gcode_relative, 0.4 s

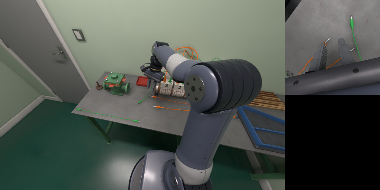R 449 210 1039, -20 12 -97, 49 87 0, 26. Base. Head 12 48. Camera 18 170 1453, 65 14 -74, 21 -98 0

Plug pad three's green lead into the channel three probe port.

G91 G1 X44.0 Y33.7 Z-64.1 A7.8 B13.3 C-3.5 S25.8
